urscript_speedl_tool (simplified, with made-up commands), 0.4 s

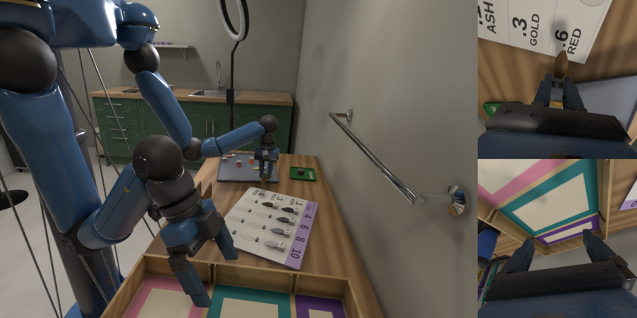R -31 351 309, 41 89 -18, 40 0 92, 94. L 125 472 936, 1 100 1, -93 1 36, 25. Base. Camera 540, 1 39 92, 100 -2 0

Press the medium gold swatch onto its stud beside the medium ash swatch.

right: speedl(in_tool([0.000, 0.000, 0.000, 0.00, 0.00, 0.00]), a=5)
right: rq_move(0)
left: speedl(in_tool([0.199, -0.084, -0.002, 0.00, 0.00, 1.56]), a=5)
left: rq_move(222)
set_base([0.000, 0.000, 0.000])
